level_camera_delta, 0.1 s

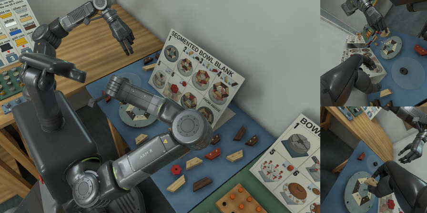R -162 792 654, 22 97 12, -45 -1 89, 10, tips 15 29 124, 15 64 125, 6 45 63, -10 42 57, -22 42 51. L -162 739 914, 27 96 5, -48 10 87, 49, tips 15 -15 124, 24 -77 125, 6 -79 125, -10 -40 66, -22 -39 60. Base. Camera 931, -1 79 61, 100 1 0

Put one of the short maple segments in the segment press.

R504460497499503510490t502523492i504478492m500500500r499501499l500499500 L507487478502506484497t500497500i500500500m500503500r500500500l500500500 B500500500
